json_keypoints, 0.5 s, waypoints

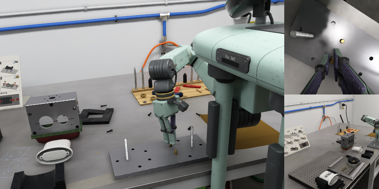R 267 230 54, -12 -7 -99, -49 87 0, 9. Base. Camera -477 496 516, 91 -21 -35, -25 -97 -6
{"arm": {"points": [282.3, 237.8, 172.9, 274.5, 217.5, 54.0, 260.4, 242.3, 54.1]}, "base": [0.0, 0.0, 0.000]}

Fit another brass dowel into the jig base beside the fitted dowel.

{"arm": {"points": [281.4, 237.9, 169.4, 271.5, 221.4, 50.6, 261.6, 238.8, 50.7]}, "base": [0.0, -0.1, -0.001]}
